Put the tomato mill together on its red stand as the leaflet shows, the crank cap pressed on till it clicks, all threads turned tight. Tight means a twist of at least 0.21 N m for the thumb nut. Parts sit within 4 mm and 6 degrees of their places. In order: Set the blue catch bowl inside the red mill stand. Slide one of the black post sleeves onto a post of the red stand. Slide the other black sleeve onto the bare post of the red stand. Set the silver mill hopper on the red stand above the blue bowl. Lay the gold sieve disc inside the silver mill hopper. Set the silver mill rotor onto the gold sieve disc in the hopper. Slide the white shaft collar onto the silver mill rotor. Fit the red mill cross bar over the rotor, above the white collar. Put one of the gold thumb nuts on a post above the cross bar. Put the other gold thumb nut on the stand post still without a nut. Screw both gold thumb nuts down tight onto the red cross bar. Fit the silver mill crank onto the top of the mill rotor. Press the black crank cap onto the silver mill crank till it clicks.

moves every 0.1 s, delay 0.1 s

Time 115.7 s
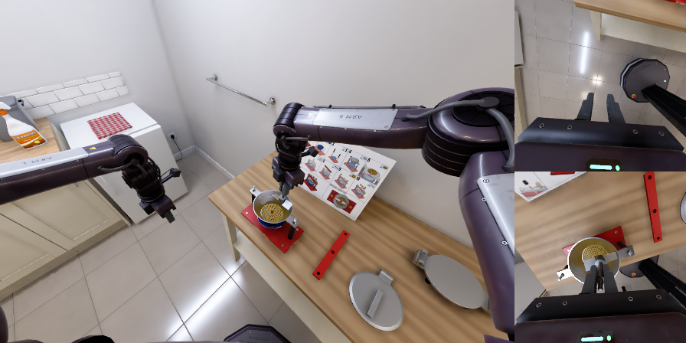C545 R520633352500600500548500413011e568537299 L423643334501600500577500436024e381549278 E504545

R486526501
R497519499500500500500
R502509498
R502502498
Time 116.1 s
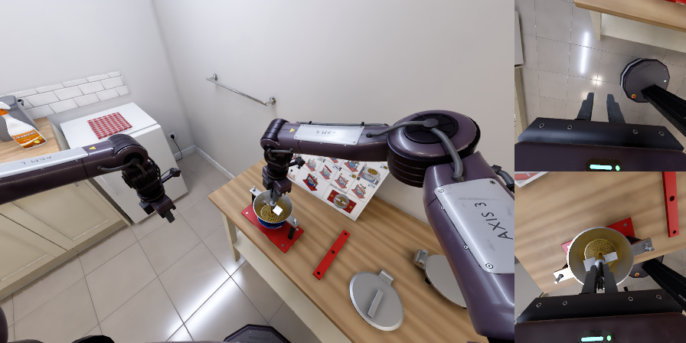C545 R516642353500600500548500413011e563543301 L423643334501600500577500436024e381549278 E504545

hold
hold
R501499499
R501501499
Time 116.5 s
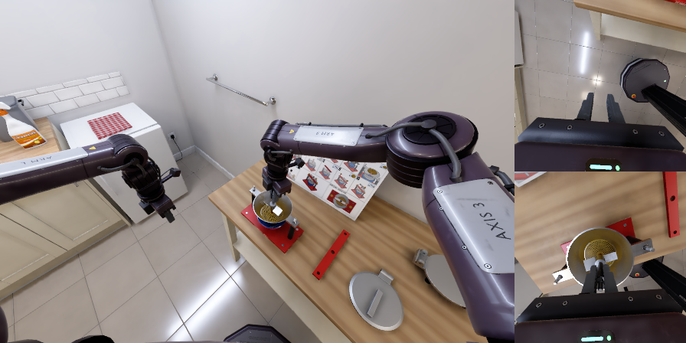C545 R516642353500600500548500413011e563543301 L423643334501600500577500436024e381549278 E504545

R502503499500499501500
R502504499
R502504498
R501505498
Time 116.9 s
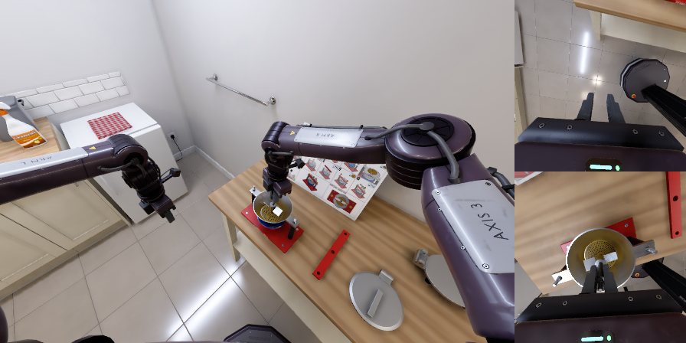C545 R516644353499600500549500413011e563545301 L422643334501600500577500436024e381549278 E504545

R500505498
R500504498
R501504498
R502505498
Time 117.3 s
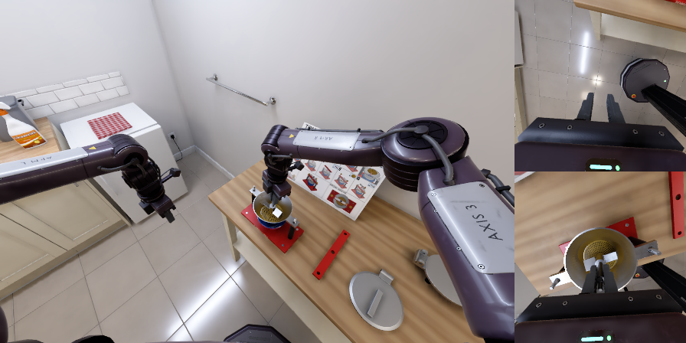C545 R516646353499600500549500413011e563546302 L423643334501600500577499436024e381549278 E504545

R502505498
R501504499
R501504499
R501505498
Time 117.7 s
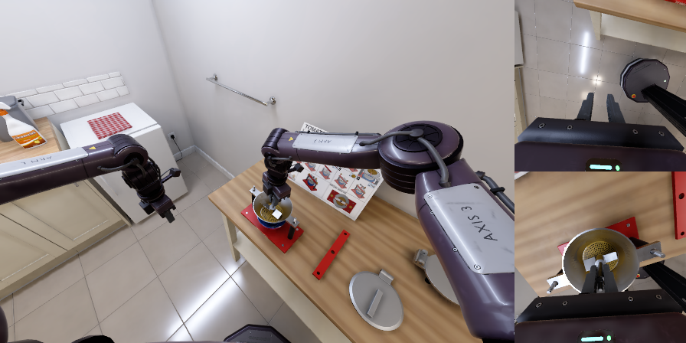C545 R516649353499600499549500413011e562548302 L423643334501600500577500436024e381549278 E504545

R501503498
hold
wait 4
R502499498
hold
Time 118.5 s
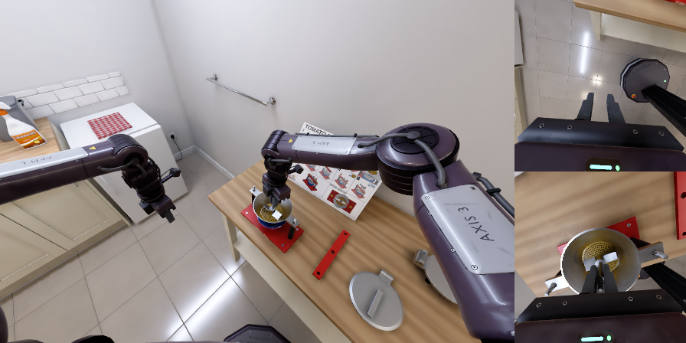C545 R516650353499600500549500413011e562548302 L423643334501600500577500436024e381549278 E504545

hold
R501499498500500500513 L501499499500500500516
hold
L501499498
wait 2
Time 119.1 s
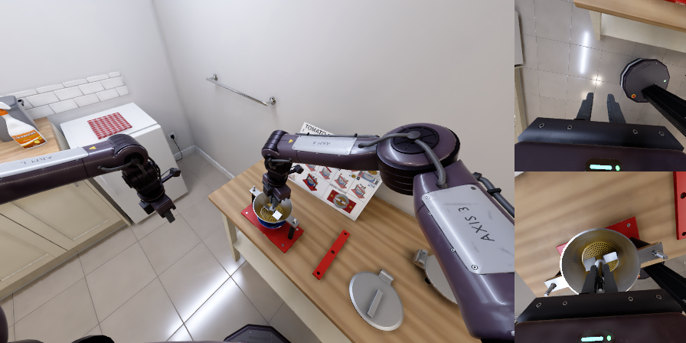C545 R516650353499600499549500413023e562548302 L423643334501600500577499436039e381549278 E504545

hold
hold
R501492499 L507501498
R502482499 L516505497
R502471499 L526509495
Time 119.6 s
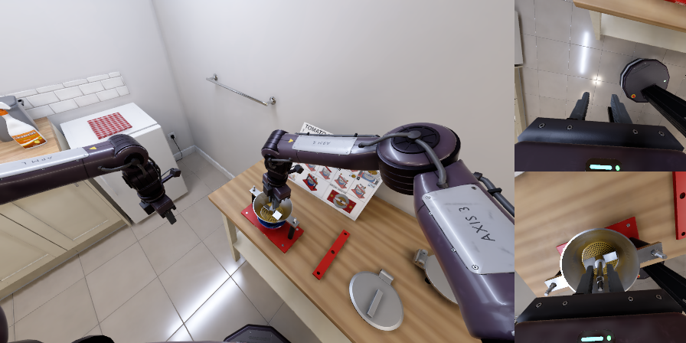C545 R516648353499600500549500413024e563546302 L425644334501600500577499436040e382550279 E504545

R502464498 L534511493
R510465496500499500500 L540513492
R521472495500497500500 L544516492
R533482494500493500500 L545516491e525507528
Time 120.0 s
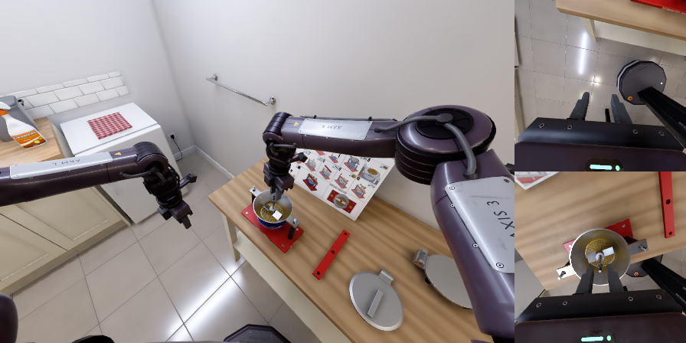C545 R519634353499600500550500414024e569538299 L440650332501600500577499436040e389552288 E504545

R543492492500488500500 L545516492e528506527
R548499490500486500500 L545516492
R550502489500486500500e530493487 L544516491
R549503490500486500500 L540513492
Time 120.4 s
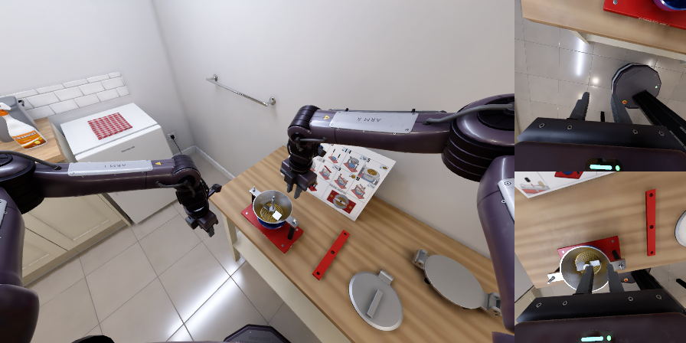C545 R537631349499600500565500424024e583533294 L459658328501600500577500436040e401557299 E504545

R548506490500486500500 L535512493500500501500
R544508491500488499500e526506488 L527509495
R539510492500491499500e523512490 L519506496
R529510493500493500500e516508492 L509504497
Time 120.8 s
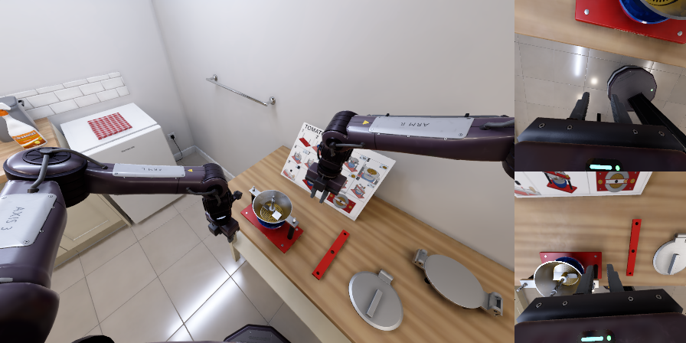C545 R557634346500600500578500438024e596535287 L473663326499600500577500436040e411560305 E504545

R519508495500495500500e510507495 L502501499
R510503497500497499500e504507499
hold
R499499499500500500500
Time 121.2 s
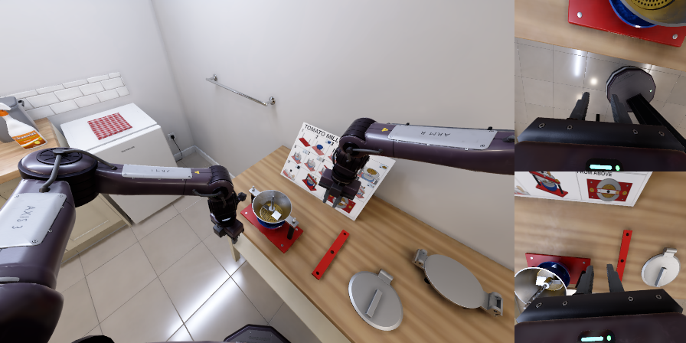C545 R565637344500600500582500443024e599537285 L474663326500600500577500436040e412561305 E504545

hold
hold
hold
hold
R499499499 L499500498
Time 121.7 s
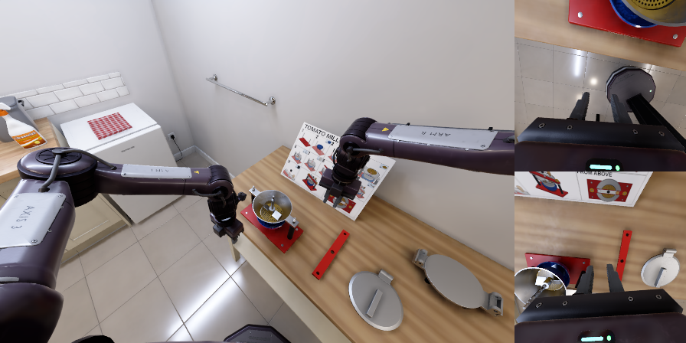C545 R565637344500600500582500443024e599537285 L474663326500600500577500436040e412561305 E504545

R498499499
L499499498
hold
hold
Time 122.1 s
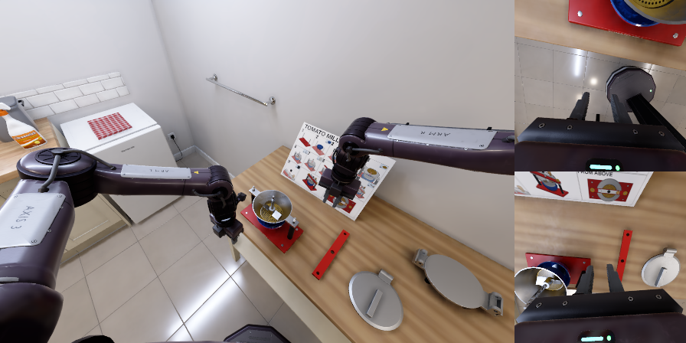C545 R564637344500600500582500443024e599537285 L474663325500600500577500436040e412561305 E504545

hold
B500498495
B499495488
B498492481
R503500498 B498490474
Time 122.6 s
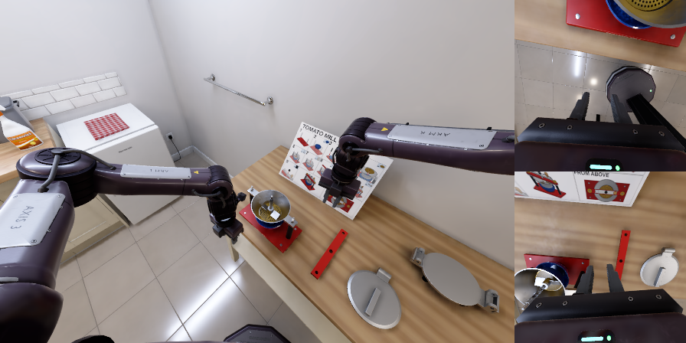C545 R565637344500600500582500443024e601537284 L474663325500600500577500436040e414561305 E504545

B498487467
B497484460
B496482454
B496480448
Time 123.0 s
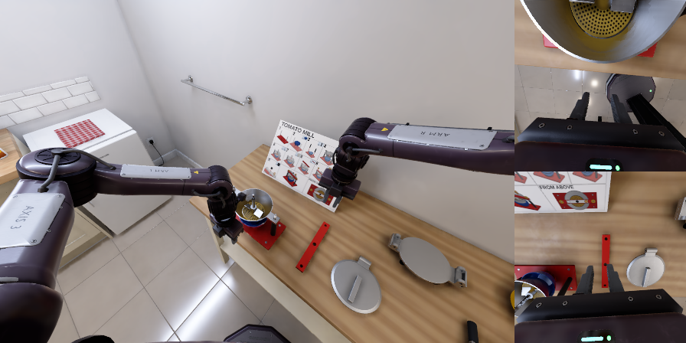C545 R565637344500600500582500443024e602537283 L474663325500600500577500436040e415561306 E504545

B495478443
B494475438
B494473433
B494472429
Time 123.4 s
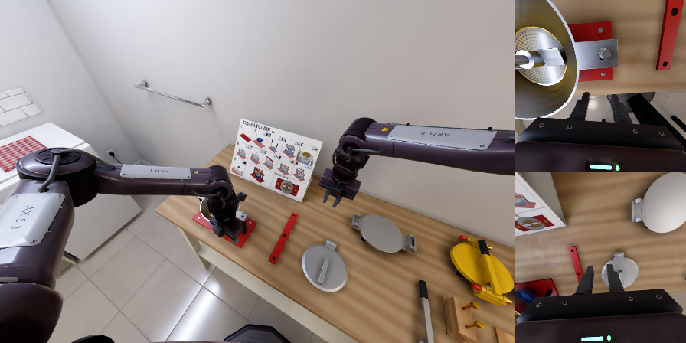C545 R565637344500600500582500443024e603537282 L474663325500600500577500436040e416560306 E504545

B493471425
B492470423
B492469421
B492469419
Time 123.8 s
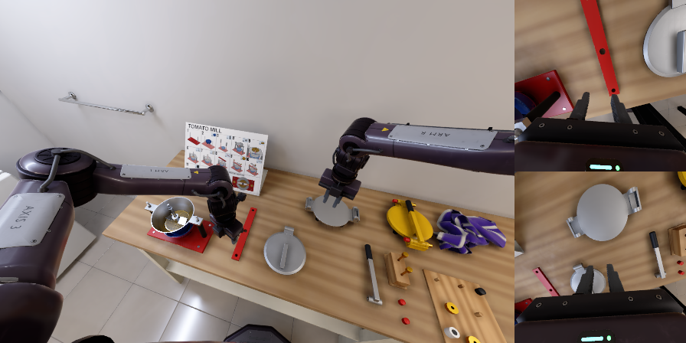C545 R565637344500600499582500443024e603537281 L474663325500600500577500436040e416560306 E504545

B492468417
B492468418
B493468418
B493469419
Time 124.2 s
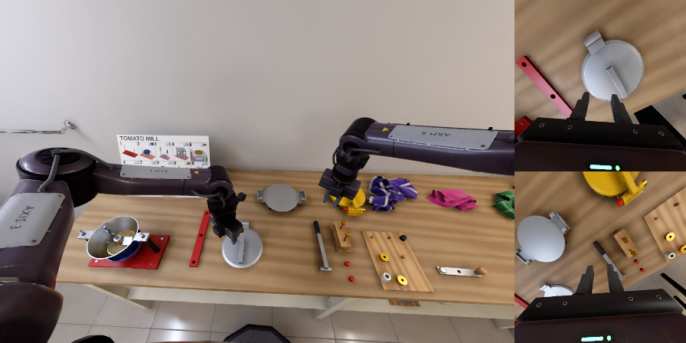C545 R564637344500600500582500443024e603537281 L474663325500600500577500436040e416560307 E504545

B492469420
B492470423
B493471426
B494472429
